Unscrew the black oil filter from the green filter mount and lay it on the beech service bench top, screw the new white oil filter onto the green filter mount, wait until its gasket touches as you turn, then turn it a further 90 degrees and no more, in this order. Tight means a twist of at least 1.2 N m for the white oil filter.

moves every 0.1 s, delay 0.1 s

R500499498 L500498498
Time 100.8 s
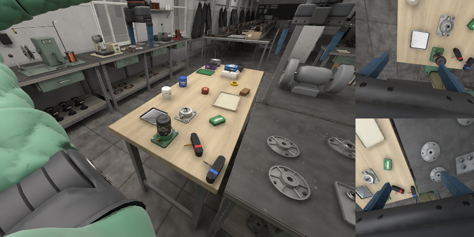C538 R598528368500600500579500438110e657527270 L459528417500600500579500438110e358502346

B495500500
B482499500
B469499500
R497494493 B463499500
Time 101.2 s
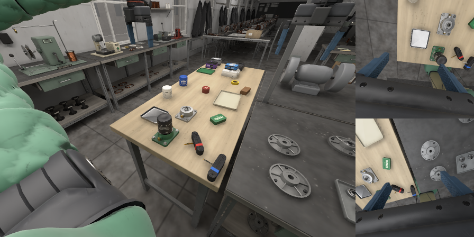C539 R597529367500600499579500438110e656526268 L459528416500600499579500438110e356502344

B468500499
B482500500
hold
hold
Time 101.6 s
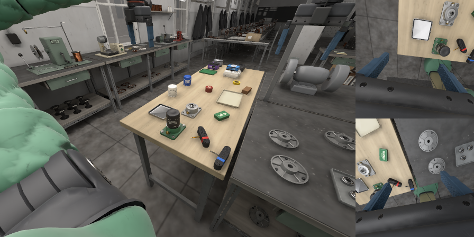C538 R599527369500600500579500438110e658527272 L460527418500600500579500438110e360501349

hold
hold
hold
hold
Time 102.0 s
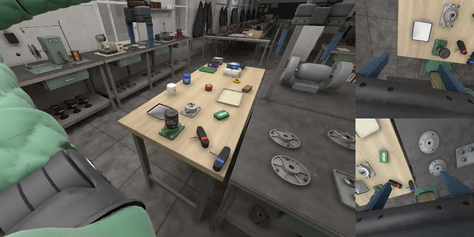C538 R598528367500600500579500438110e657526270 L459527416500600500579500438110e357502346

hold
hold
hold
hold
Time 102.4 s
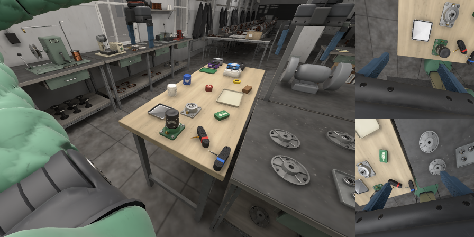C538 R598528368500600500579500438110e657527270 L460528417500600500579500438110e358502346

L504502491500510500500
L509507485500523500500
L516513480500537500500
L522517475500546500500
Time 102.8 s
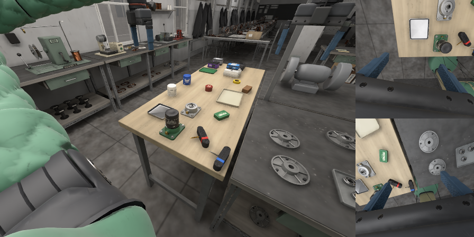C538 R598528368500600500579500438110e657527270 L462530413500600500563500423110e358504347

L524519472500551500500
L524519471500552500500
L523518472500552500500
L523519471500552499500
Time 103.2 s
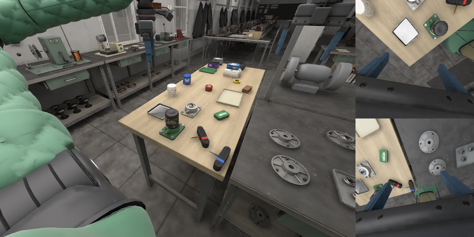C538 R598528368500600500579500438110e657527270 L473540401499600500486500401110e359510352

L524519471500552499500
L524519471500553500500
L523519473500552500500
L522521473499552500500e513500513
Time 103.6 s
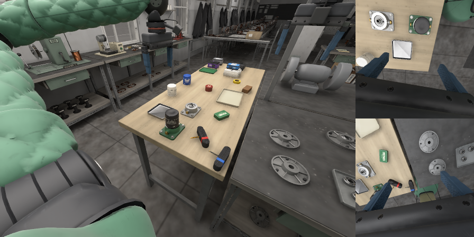C538 R598528368500600500579500438110e657527270 L483548390499600501422500437110e362510356

L520525476499552500500
L518530478500553499500
L513533483500552499500
L509536487500553500500
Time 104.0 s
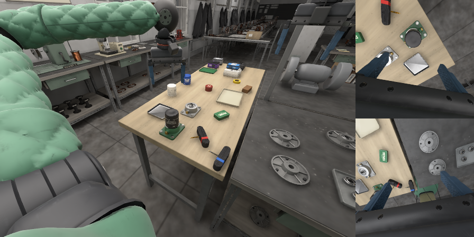C538 R598528368500600500579500438110e657526270 L490561382500600500400500508110e366512361

L505538493500552500500
L502538496500551500500
L501534498500546499500e501519509
L500528498500538500500e503516509
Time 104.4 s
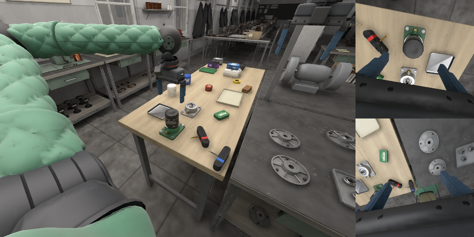C538 R598528368500600500579500438110e657526270 L491576380500600500430500571110e366519364

L500521498500529500500e503510507
L500514499500521500500
L500506499500511500500
L500501498
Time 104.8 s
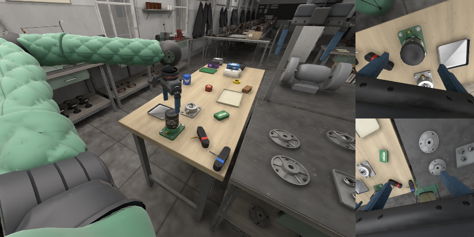C538 R598528368500600500579500438110e657527270 L491584380500600500456500590110e366523365

hold
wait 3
L500497498
L500497497
L500497497
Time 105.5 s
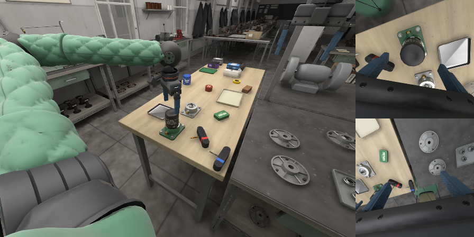C538 R598528368500600500579500438110e657527270 L491584380500600500456500590110e366523365

hold
hold
hold
L501510497500505500485
L501523495500510500500
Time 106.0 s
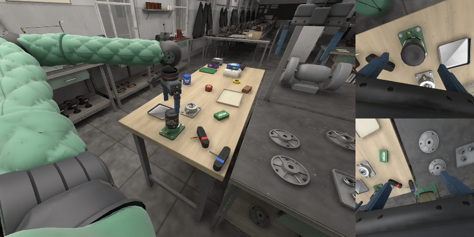C538 R598528368500600500579500438110e657527270 L491584380500600500456500590110e366523365

L501533496500514499500
L501536498500515499500
L500532498500512500500
L500521498501509500500
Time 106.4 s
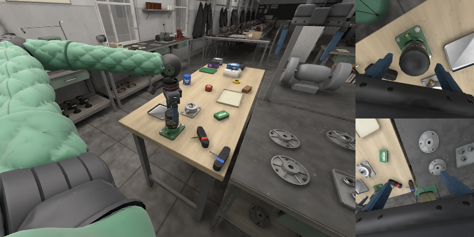C538 R598528368500600500579500438110e657527270 L492596379500600500472500596095e367526367

L500510498
hold
L500499499500500500500
hold
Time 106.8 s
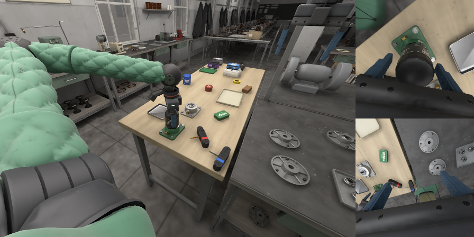C538 R598528368500600500579500438110e657527270 L492602379500600500480500598095e368527368

L500498499500500500478
hold
L500498499500500500460
L500498499500500500460
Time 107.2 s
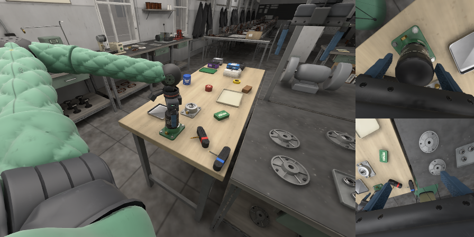C538 R598528368500600500579500438110e657527270 L492602379500600500480500598081e368527368

L500498499500500500460
L500498499500500500490
L500498499500500500490
L500498499500500500490
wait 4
L500498499500477500500e505498503
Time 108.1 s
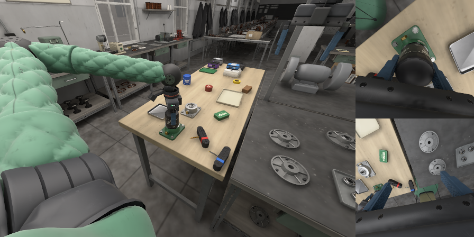C538 R598528368500600500579500438110e657527270 L492602379500600500480500598068e368527368

L500498499500454500500
L500498499500440500500
L499498498500437501500e505494503
L500498498500438500500
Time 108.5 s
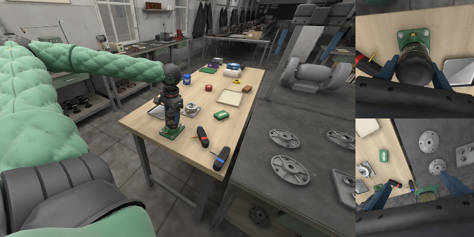C538 R598528368500600500579500438110e657527270 L492602379500600500422500563068e368526368

L500498498500437500500
L500498499500438500500
L500498499500437500500
L500498498500439500500e505494502
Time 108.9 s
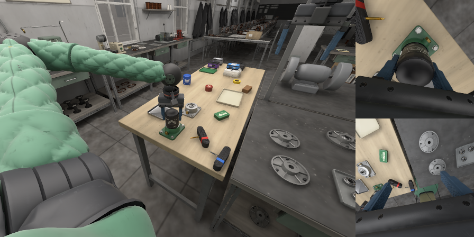C538 R598528368500600500579500438110e657527270 L492602379500600500401500483068e368524367

L500498498500438500500
L500498499500439500500
L500498499500437500500e506490502
L500499499500438500500
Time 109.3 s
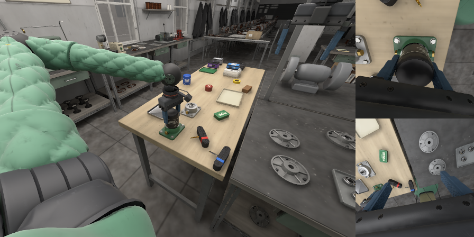C538 R598528368500600500579500438110e657526270 L492602379500600500447500415068e368522367

L500499499500439500500e507492503
L500498499500438501500
L500498499500438500500
L500498499500438500500e507491502
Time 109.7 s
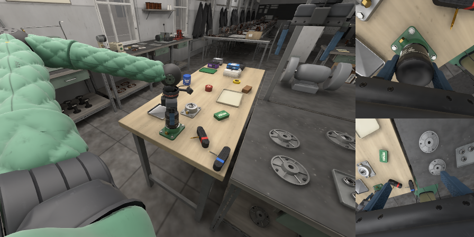C538 R598528368500600500579500438110e657527270 L492602379500600500515500401068e369521367

L500499499500438500500
L499499499499439500500
L499498498499437500500e507489501
L500498498500439500500
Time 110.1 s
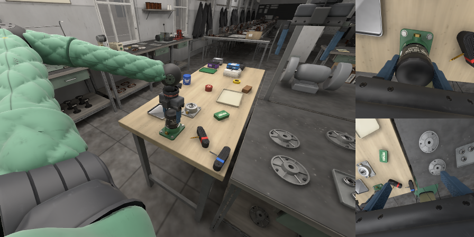C538 R598528368500600500579500438110e657527270 L492602379500600500590500456068e370517366

L500498498500441500500e507490502
L500498498499440500500
L500498497500438500500
L500498498500438500500e508487501
